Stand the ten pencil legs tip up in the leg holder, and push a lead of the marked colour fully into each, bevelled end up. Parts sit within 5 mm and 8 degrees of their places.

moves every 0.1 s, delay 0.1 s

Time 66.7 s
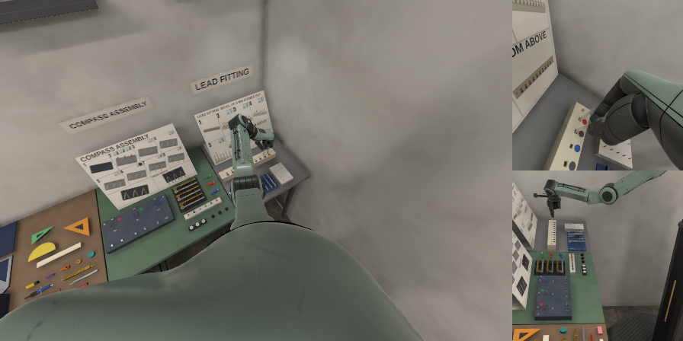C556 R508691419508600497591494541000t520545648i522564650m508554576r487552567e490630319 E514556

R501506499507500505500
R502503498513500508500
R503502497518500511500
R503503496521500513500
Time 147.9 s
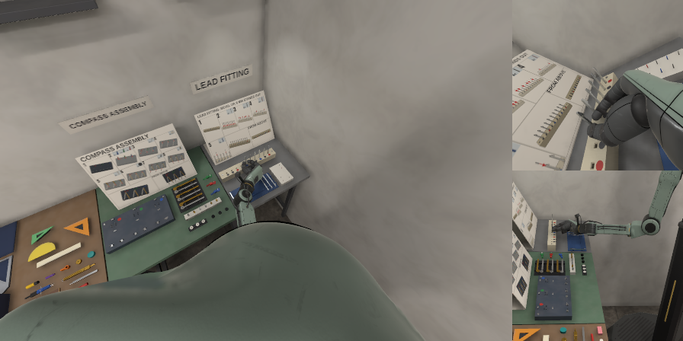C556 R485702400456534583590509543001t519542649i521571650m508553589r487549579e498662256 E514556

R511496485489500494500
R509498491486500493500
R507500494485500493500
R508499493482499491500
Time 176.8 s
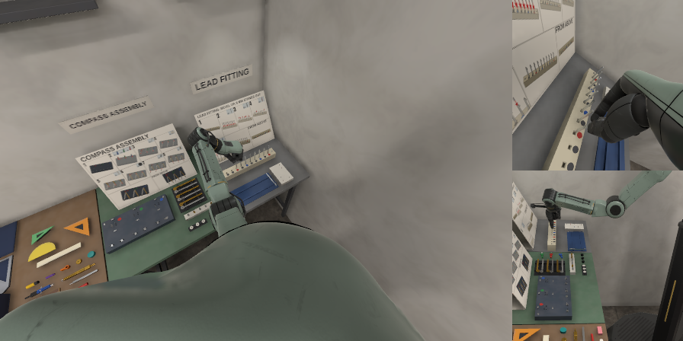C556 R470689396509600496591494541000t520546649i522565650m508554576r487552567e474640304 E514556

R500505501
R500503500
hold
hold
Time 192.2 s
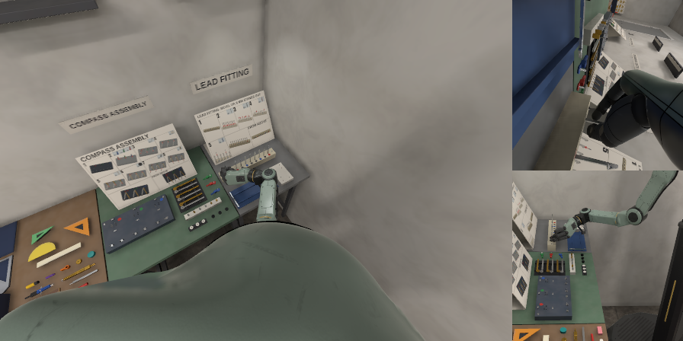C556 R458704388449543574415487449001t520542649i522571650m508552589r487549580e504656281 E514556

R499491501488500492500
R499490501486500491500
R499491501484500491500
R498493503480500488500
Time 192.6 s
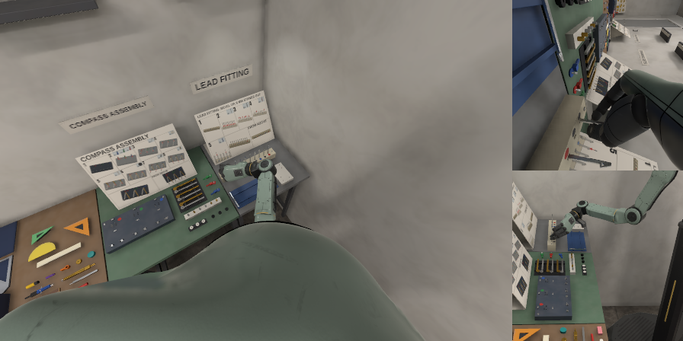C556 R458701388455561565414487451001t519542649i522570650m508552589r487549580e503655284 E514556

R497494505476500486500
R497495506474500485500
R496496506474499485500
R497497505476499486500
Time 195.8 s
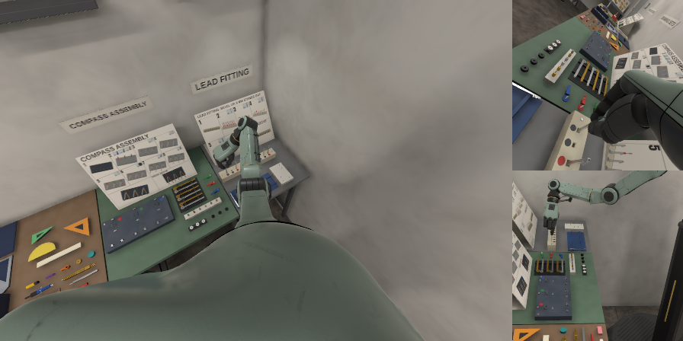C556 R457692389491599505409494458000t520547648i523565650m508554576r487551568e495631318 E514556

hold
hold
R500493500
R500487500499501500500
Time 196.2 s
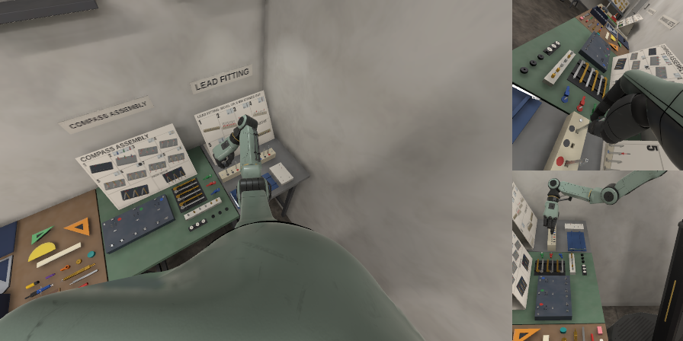C556 R457691389491599505409494458000t520547648i523565650m508554576r487551568e495631318 E514556

R501488500499506500500
R502492499500512500500
R503497498500520500500t502509497r499501499
R503500497500526501500
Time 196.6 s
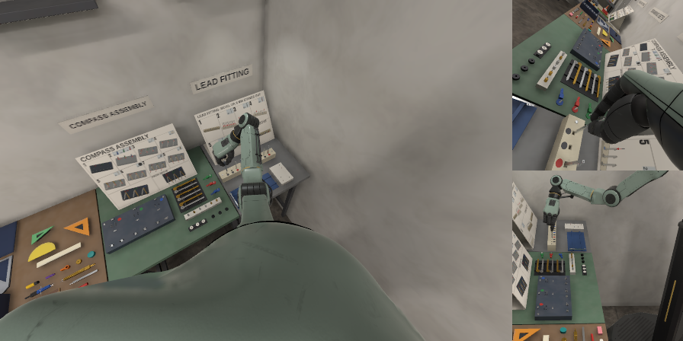C556 R457686389492600506405494471000t520547648i523565650m508554576r487551568e495634315 E514556

R503500497500529501500
R503500497500531500500
R504501497501531500500
R504501497501530500500
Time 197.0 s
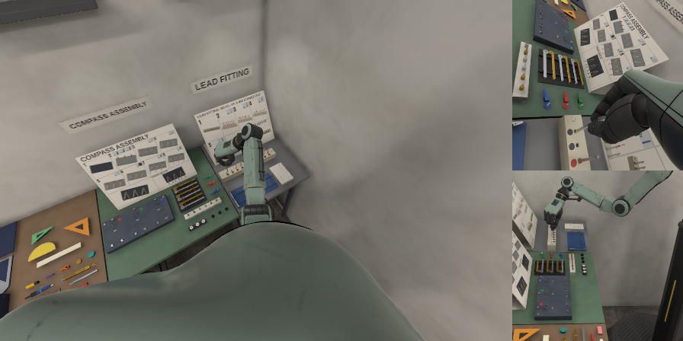C556 R459686388495600508401494516000t520547648i523566650m508554576r486552567e497645301 E514556

R503500498500530500500
R502500499500531500500
R502501499500531499500
R503501500501530499500
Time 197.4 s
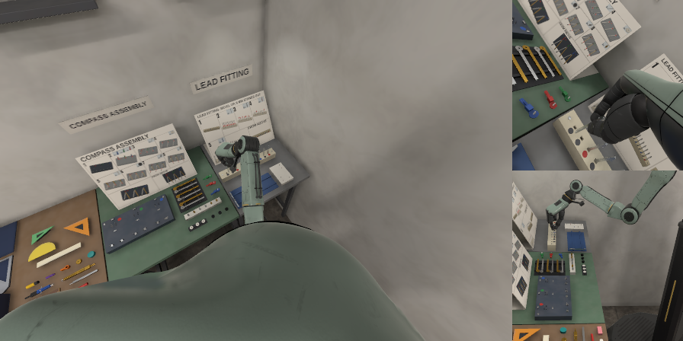C556 R461687387499600509419494559000t520547648i523566650m508554576r486552567e497653287 E514556

R502501500501530500500
R502501501500531500500
R502500502500531499500
R502500502500531499500
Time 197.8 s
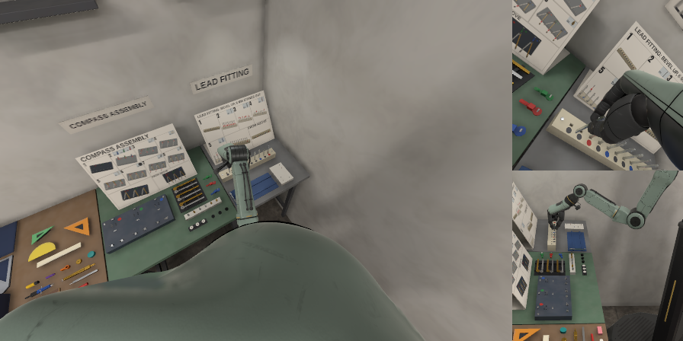C556 R462687388503600508455494589000t520547648i523566650m508554576r486552567e494657278 E514556

R501500502501531499500
R501501502500530499500
R501501502500530499500
R501500503500531499500
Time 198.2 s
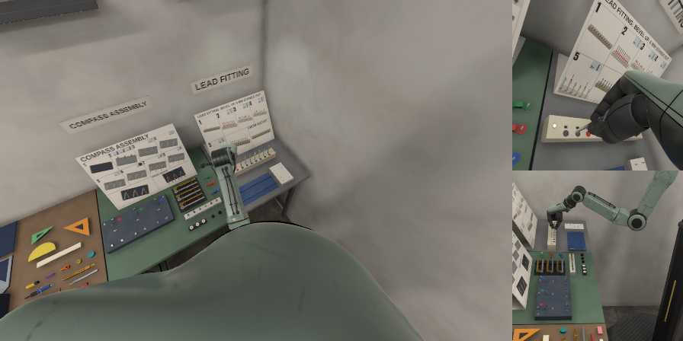C556 R463687388507600506500494600000t520547648i523566650m508554576r486552567e490657276 E514556

R500501504500531499500
R500501504499531499500
R500500505499531499500
R499500505499531499500
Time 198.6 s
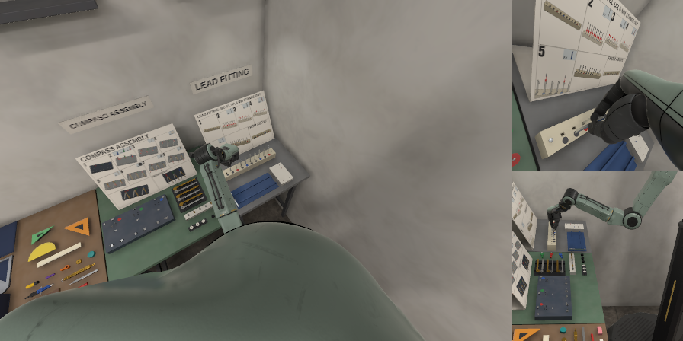C556 R463687390508600503546494589000t520547648i523566650m508554576r486552567e484654282 E514556

R499500505499531499500t503509497
R500500504499530499500
R500500504499527499500
R500500504499523499500
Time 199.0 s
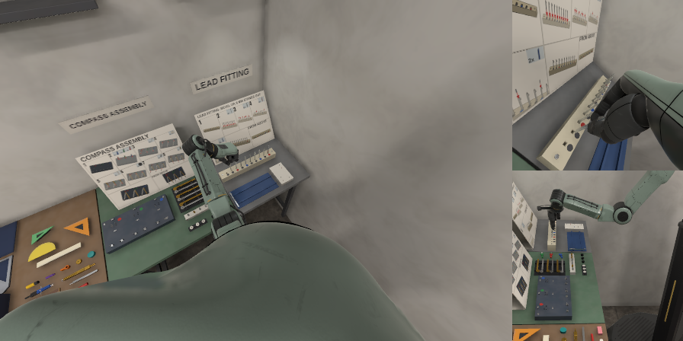C556 R464687391509600498580494559000t521547648i523566650m508554576r486552567e476646294 E514556

R500502502499515500500
R500504501500508500500
R500503500
hold
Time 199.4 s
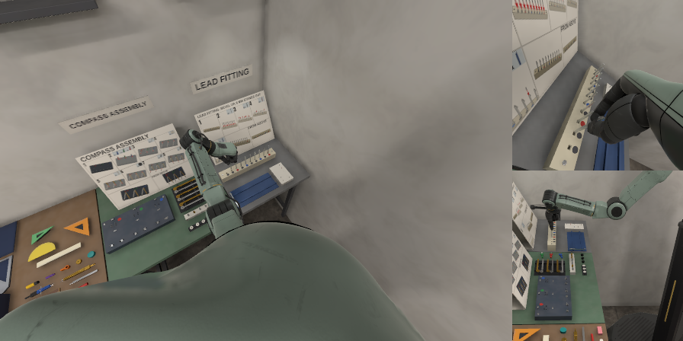C556 R463688392509600496591494542000t521547648i523566650m508554576r486552567e471640301 E514556

hold
R500500500
hold
R501501500
R502502499
R501504499
R500505500
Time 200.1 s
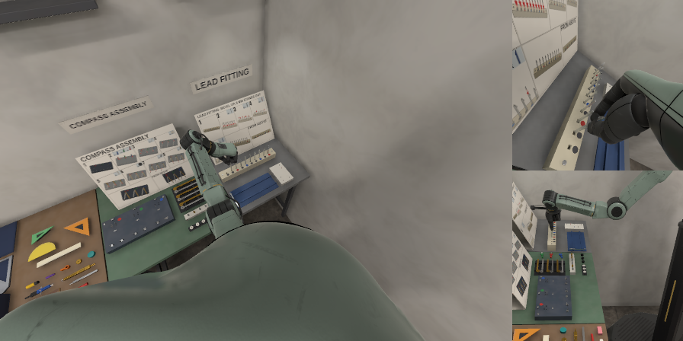C556 R464689392509600496591494542000t521547648i523566650m508554576r486552567e472640301 E514556

R500506500
R500505500
R500503500
R500501500
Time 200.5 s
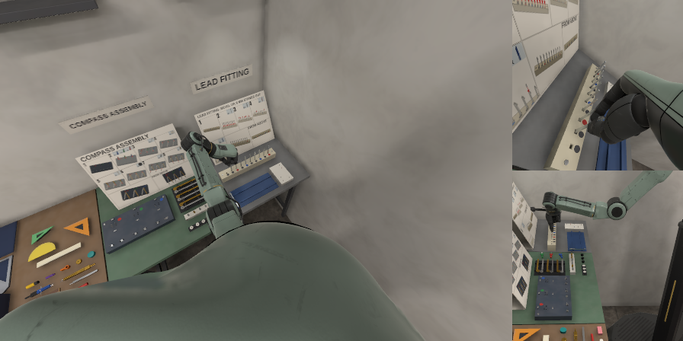C556 R464691392509600496591494542000t521547648i523566650m508554576r486552567e472641301 E514556

hold
hold
R500500499
R501501499
R501504499
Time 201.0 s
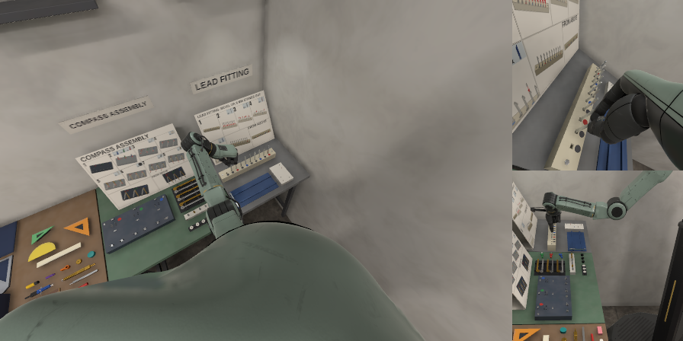C556 R464691392509600496591494542000t521547648i523566650m508554576r486552567e472641301 E514556

R500507499502501501500
R501506498507501505500
R501503498513500508500
R503502496519500511500
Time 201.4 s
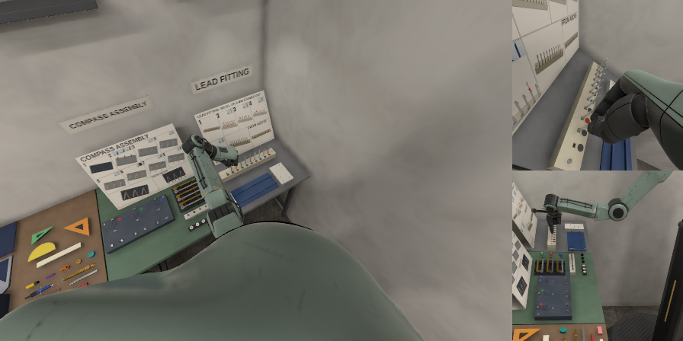C556 R464694392506600501591495541000t521547648i523566650m508554576r486552567e473643298 E514556

R503502495524500514500
R503503495526500516500
R503504495526500515500
R502506496521500512500
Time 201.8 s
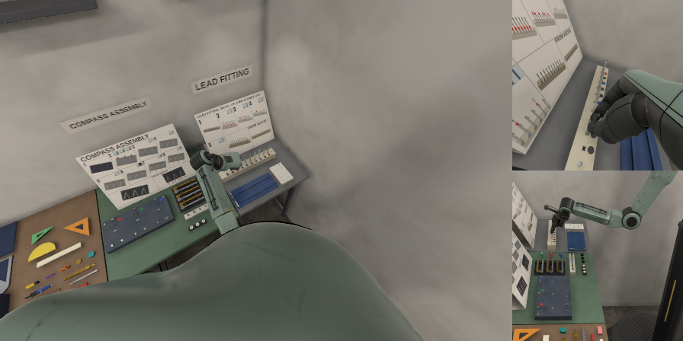C556 R464694392486593533592500540000t521547648i523565650m508554576r486552567e483654280 E514556

R501507498514500509500
R500509500508500505500
R500512500t500505499i500494498
R500509500t500502499i500498499
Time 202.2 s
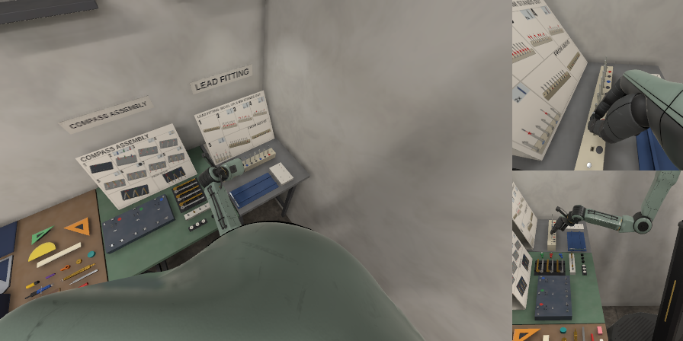C556 R464697392474581553591503540000t522550647i523563649m508554576r486552567e489659268 E514556

R500504500t500499500i500501500
hold
Rt501500500i500501500
Rt501500500
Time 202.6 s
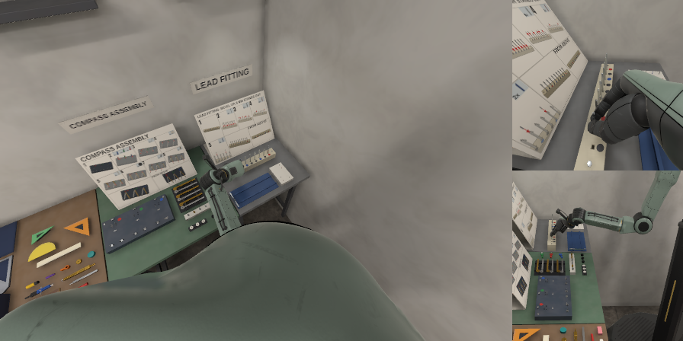C556 R464699392474580554591503540000t521547648i523565650m508554576r486552567e489659268 E514556

Rt500499500
Ri500500499
Rt500500499
Rt501501499i501499499
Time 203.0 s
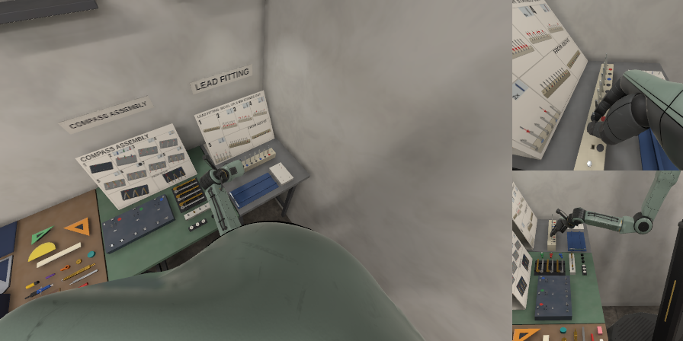C556 R464699391474580554591503540000t521545648i523567650m508554576r486552567e489659268 E514556

hold
Rt501502499
Rt498499500i498502500m500499514r501497513
Rt498503499i499498499m500499512r501497511
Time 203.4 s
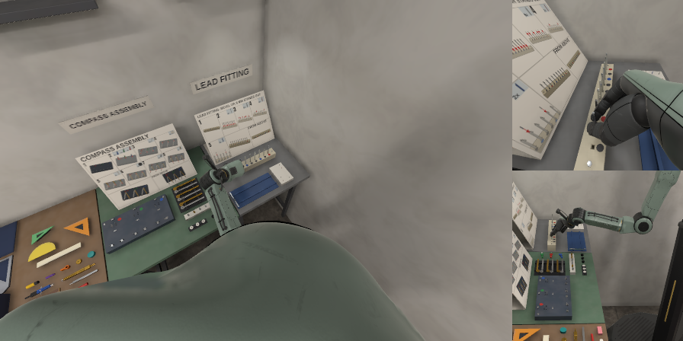C556 R464699391474580554591503540000t522545648i523567649m508554576r486552567e489659268 E514556

R503499496t499506498i500494498m500500504r500499504
R506499491t500507498i501493498m500500496r500500497
R507499482496500498500
R507500475491499495500t500494502i499506502m500500503r500499503
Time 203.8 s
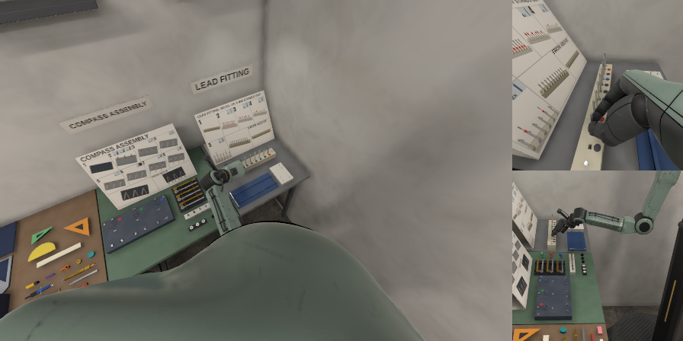C556 R465699389474580553592503540000t520548647i522564648m508552584r486549575e490660266 E514556

R505502470485499492500m500500507r500500506
R502504468479499489500t500494502r500500505
R499505468475498487500
R498507467474498487500
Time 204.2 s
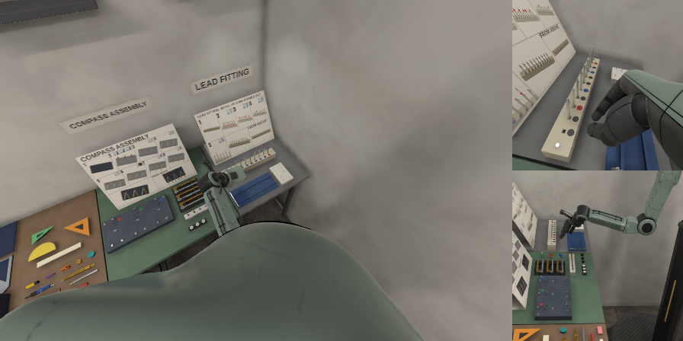C556 R468700376483592535591501541000t520543648i522570650m508552589r487548579e490660264 E514556

R498508466474498487500
R498507467474498486500
R498510473475499487500
R498514481478499489500
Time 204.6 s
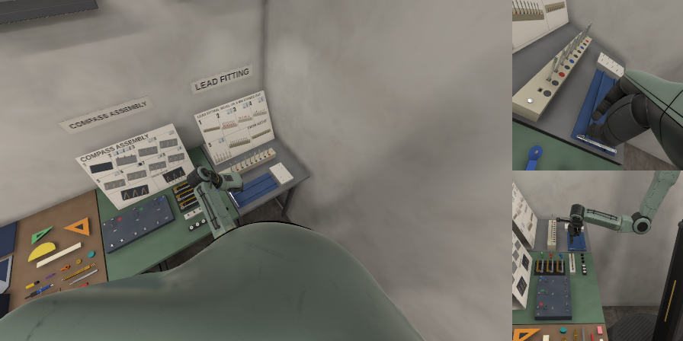C556 R468704360502600498590499543000t520542649i521570650m508552590r487548580e485658271 E514556

R499514490483499491500
R499512497489500494500
R499507500494500497500
hold
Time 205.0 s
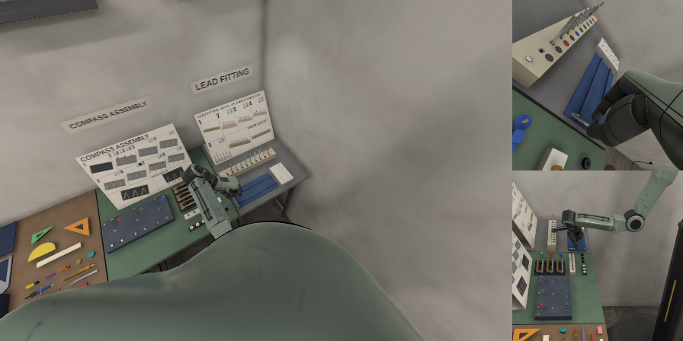C556 R468710353516595474590497544000t520542649i521570650m508552590r487548580e479654278 E514556

R500500500
hold
hold
R500503500
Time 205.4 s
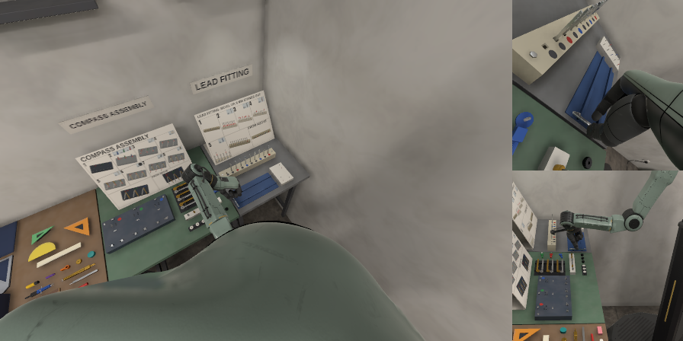C556 R468710354517594472589498545000t520542649i521570650m508552590r487548580e479654280 E514556

R500507500
R500509500
R500509500
R500506500
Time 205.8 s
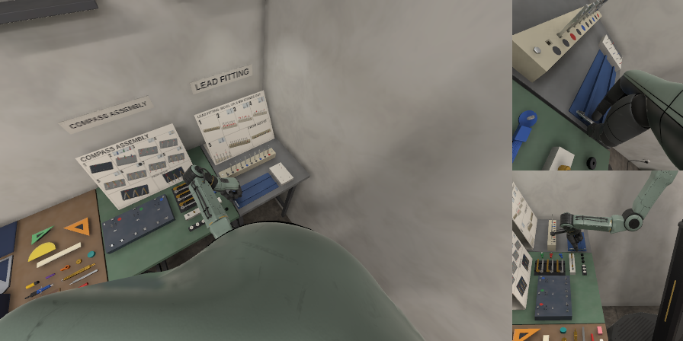C556 R468713354517594472589498545000t520542649i521570650m508552590r487548580e478654280 E514556

Rt500502500
Rt500506500i501497501
hold
Rt500506500i501495500
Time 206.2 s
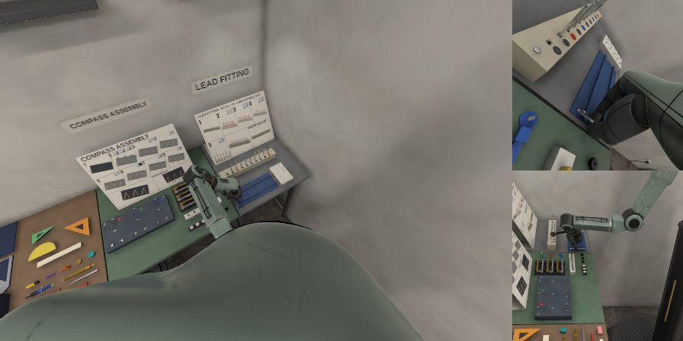C556 R468713354517595472590497544000t520545649i522568651m508552590r487548580e478654280 E514556

Rt500501499i501497499
Rt500505498i501494498m500500498r500500499
Rt501508497i502490497m500499496r500500496
Rt501510497i502488496
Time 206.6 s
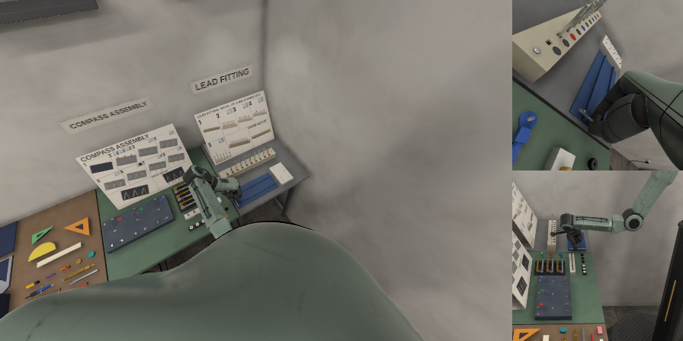C556 R468713354517595472590497544000t520547648i522568651m508552589r487548579e478654280 E514556

Rm500500496r500500496
Ri502488496m500500496r500500497
R499500499501500502500m500500496r500500497
R499493499503500503500m500500496r500501497
